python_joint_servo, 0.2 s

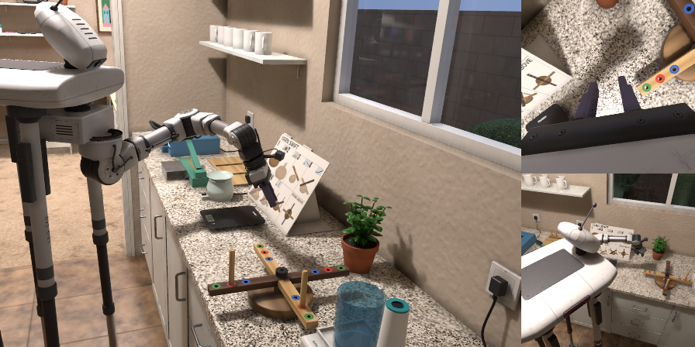R joints -62 103 80 112 96 80 -57, 781 41 1074, 44 4 -90, 8 -100 0, 33. Torso joints 670. Base. Camera 944 -1302 1626, -14 93 -33, 99 16 4
arm.servo_j([-1.087, 1.804, 1.396, 1.957, 1.672, 1.389, -1.002])
arm.gripper.move(0.033)
torso.move(0.670)
base.move(0.000, 0.000, 0.000)

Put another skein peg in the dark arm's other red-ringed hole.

arm.servo_j([-1.088, 1.804, 1.396, 1.957, 1.672, 1.388, -1.002])
base.move(-0.001, 0.026, 0.056)
